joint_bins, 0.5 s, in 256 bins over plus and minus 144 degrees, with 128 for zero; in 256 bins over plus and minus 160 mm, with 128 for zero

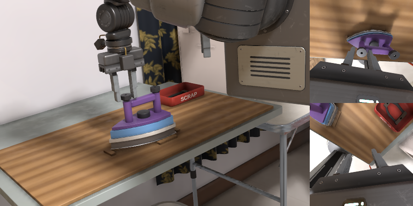R joints 120 33 -113 130 -70 16 148, 419 -220 992, 0 0 -100, 60 -80 0, 60. L joints 107 9 -110 101 -70 13 160, 496 70 933, 1 0 -100, -37 -93 0, 37. Torso joints 700. Base. Camera -222 796 1237, 62 -72 -31, -78 -62 -10

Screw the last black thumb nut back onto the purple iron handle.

128 128 128 128 128 128 128 139 129 128 127 128 129 129 114 0 128 128 128 128
